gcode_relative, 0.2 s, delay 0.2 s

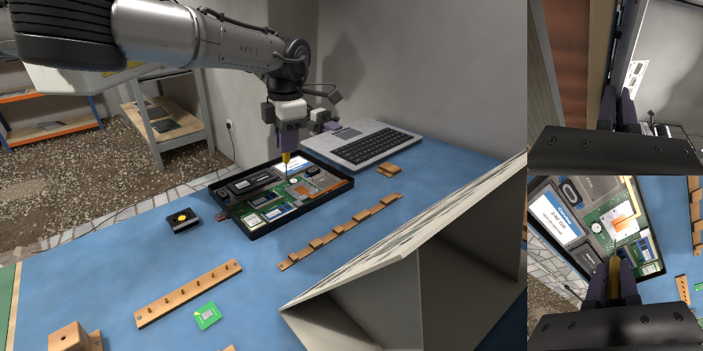R 546 -137 136, 0 0 -100, 52 -85 0, 16. L 639 231 12, 75 -66 0, 0 0 100, 5. Base. Camera 659 -672 406, -26 80 -54, 96 26 -7

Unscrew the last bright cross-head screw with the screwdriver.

T1 G91 G1 X-1.2 Y1.2 Z0.1 A-0.3 B0.2 C25.7 S0.0
T2 G91 G1 X0.0 Y0.0 Z0.0 A0.0 B0.0 C0.0 S0.0
